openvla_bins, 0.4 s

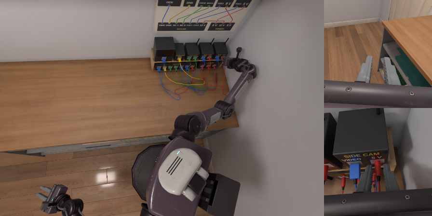R 454 -355 1237, -17 -44 88, 99 -7 16, 21. L -574 398 815, -91 -16 38, 30 -89 34, 21. Base. Camera 1149, 12 -32 -94

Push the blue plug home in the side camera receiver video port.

134 135 111 128 128 128 48 128 128 128 128 128 128 48 128 128 128
